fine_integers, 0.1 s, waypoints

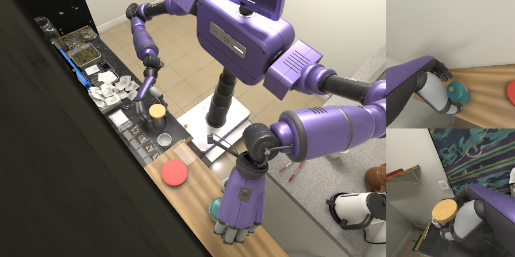R 581 -74 135, 3 82 -58, 100 -4 0, 92, tips 26 23 218, 37 141 219, 7 142 219, -22 136 213, -48 138 191. L 736 571 474, 0 0 -100, -80 -60 0, 112, tips 26 -12 218, 37 -151 220, 7 -151 219, -22 -152 213, -49 -155 191. Camera 911 526 1290, -34 -30 -89, -75 66 6
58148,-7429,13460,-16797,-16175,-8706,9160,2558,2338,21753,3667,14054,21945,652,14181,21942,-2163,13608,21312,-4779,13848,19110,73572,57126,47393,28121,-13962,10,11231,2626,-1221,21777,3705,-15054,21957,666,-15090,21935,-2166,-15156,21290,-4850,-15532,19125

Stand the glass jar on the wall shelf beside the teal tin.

58676,-7149,17733,-16669,-16252,-8762,7678,2836,5096,21386,3579,12191,21763,672,12923,21743,-2163,13208,21212,-4778,13647,19112,73508,58985,51444,28117,-13977,-13,11212,2640,-1216,21778,3698,-15149,21952,671,-15119,21938,-2159,-15243,21275,-4827,-15489,19130
